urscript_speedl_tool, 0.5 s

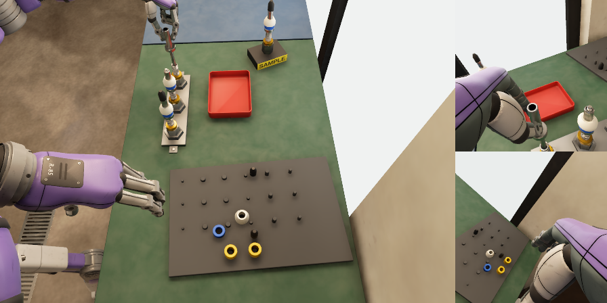R -175 424 175, 0 100 0, 98 0 18, 96, tips 15 -12 123, 21 106 124, 4 106 125, -13 107 122. L -188 604 730, 3 94 -34, -100 3 0, 2, tips 16 -36 124, 16 -61 125, 6 -45 63, -10 -43 56. Base. Camera 806, -3 86 51, 100 4 0

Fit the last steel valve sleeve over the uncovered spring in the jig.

speedl(in_tool([0.000, 0.000, 0.000, 0.00, 0.00, 0.00]), a=5) # right
rq_move(0) # right
set_thumb([0.000, 0.000, 0.000]) # right
set_index([0.000, 0.000, 0.000]) # right
set_middle([0.000, 0.000, 0.000]) # right
set_ring([0.000, 0.000, 0.000]) # right
speedl(in_tool([-0.036, 0.003, 0.097, 0.00, 0.00, 0.00]), a=5) # left
rq_move(255) # left
set_thumb([0.000, 0.000, 0.000]) # left
set_index([0.000, 0.000, 0.000]) # left
set_middle([0.000, 0.000, 0.000]) # left
set_ring([0.000, 0.000, 0.000]) # left
set_base([0.000, 0.000, 0.000])
